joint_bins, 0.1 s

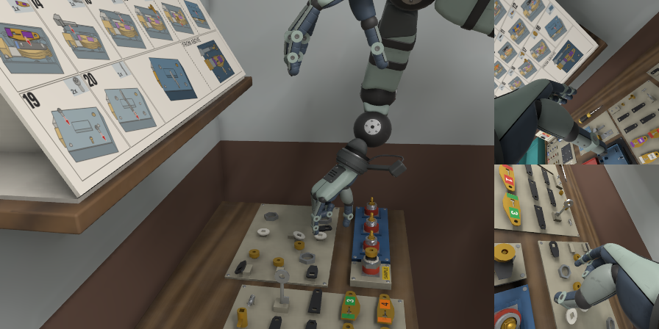R joints 117 1 -29 112 -48 22 -41, 472 -258 877, -1 0 -100, 90 44 -1, 35, tips 13 8 104, 12 74 105, 5 37 62, -9 34 55. L joints 164 1 45 99 42 -30 7, 487 20 1233, 0 0 -100, -100 0 0, 81, tips 13 10 103, 18 -89 104, 3 -89 105, -11 -90 102. Torso joints 776. Base. Camera 537 585 1320, 10 -93 -34, -99 -9 -6

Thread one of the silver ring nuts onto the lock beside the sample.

114 133 128 98 118 108 116 92 128 128 128 128 133 128 128 128 128 128 128 128 128 128 128 128 128 128 128 255 128 128 128 128 128 128 128 128 128 128 128 128 128 128 128 128
